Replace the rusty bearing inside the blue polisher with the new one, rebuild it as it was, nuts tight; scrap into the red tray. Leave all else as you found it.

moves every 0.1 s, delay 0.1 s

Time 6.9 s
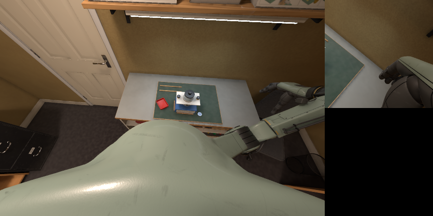C562 R644627329500600500504500600115t519487648i527625649m505626650r484626645e580617275

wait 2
Ri501500500m501500500r500488501
Ri502500500m502500500r500451492
Ri503500500m502500500r502430465
Rm502500500r503442438
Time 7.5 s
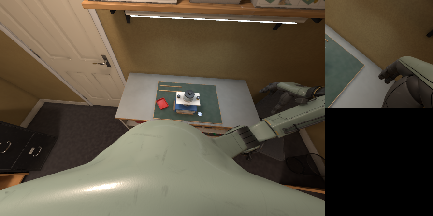C562 R644627329500600500504500600115t519487648i529625649m507626650r483574634e580617275

Rr503474446
hold
Rr500500492
Ri500499500
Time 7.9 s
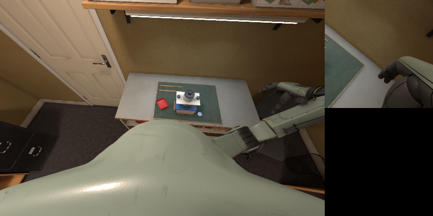C562 R644627329500600500504500600115t519487647i530625649m508626650r486548581e580617275

R494501502t500504501i500494501m500496500
R485503506t500507501i500491501m500493500
R473507511t500509501i500489500m500490500
R462509516500501500500t500510500i500490500m500490500
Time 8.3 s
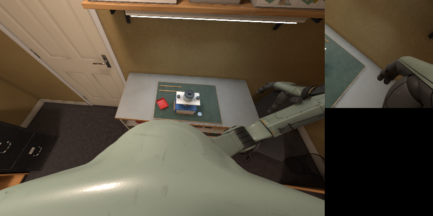C562 R638629332500600500504500600103t520494649i530615650m508619650r486548580e576621276

R453511519t500510500i500490500m500489500
R450512520t500511500i500490500m500489500
R450512520t500511500i500489500m500489500
R450512520500501501500t500511500i500490500m500490500
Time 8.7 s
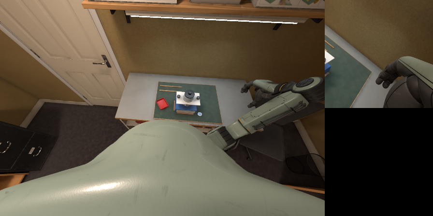C562 R617634340501600500506500600076t520508649i530601650m508604650r486548580e564634280

R450512521t500511500i500490500m500490500
R450512521t500510500i500489500m500489500
R450512521t500510500i500489500m500489500
R450512520500501500500t500509500i500495500m500489500
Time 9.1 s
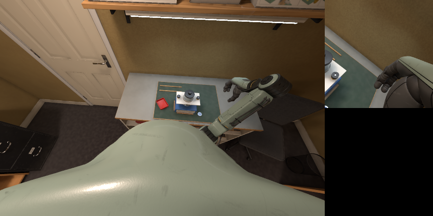C562 R595639349500600500507500600049t520521649i530587650m508590650r486548580e549643283

R450512520t500508500i500496500m500495500
R450512520500501501500t500503500m500497500
R450512521t500499500i500499500
R450512521t500506499i500496499m500495499r500500498
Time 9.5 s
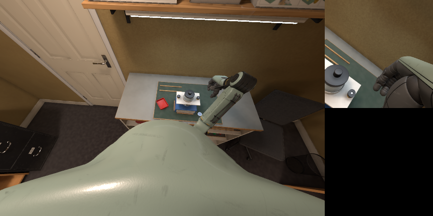C562 R573644358500600500509500600038t520527649i530584650m508584650r486548580e535650285

R451512520t500502500i501500500m500499500r500500499
R453512519500501500500
R462509515i500502500r500500501
R473506510
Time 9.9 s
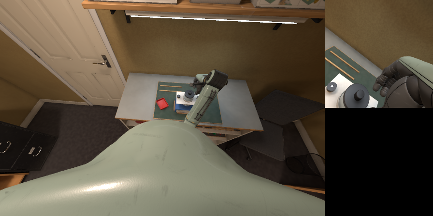C562 R553649367501600499510500600035t520529649i531583650m508583650r487548579e523653286

R486504506
hold
R500500500
hold
